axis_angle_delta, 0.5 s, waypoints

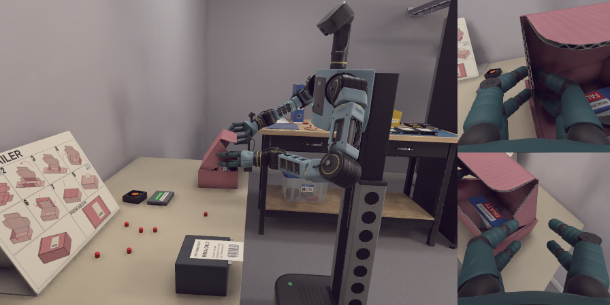R 463 -177 157, 79 51 -35, 62 -68 39, 40, tips 18 -28 131, 19 28 131, -19 28 131, -19 -29 131. L 496 100 123, 98 -17 -9, -18 -97 -15, 0, tips 19 2 128, 19 -14 132, -19 -10 128, -19 4 129. Base. Camera 403 1288 464, 5 -97 -25, -100 -6 3

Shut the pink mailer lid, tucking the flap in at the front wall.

right position: 0.5 3.2 5.5; rotation: -0.60 0.52 0.61 26.2; gripper: 4.9; thumb: 0.0 -0.5 0.0; index: 0.0 0.5 0.0; middle: 0.0 0.5 0.0; ring: 0.0 -0.5 0.0
left position: 0.0 0.1 -0.4; rotation: 1.00 0.01 -0.10 1.2; thumb: 0.0 -0.2 0.0; index: 0.0 3.1 -1.8; middle: 0.0 0.3 -0.1; ring: 0.0 -2.1 -1.3
base: 0.0 0.0 0.0
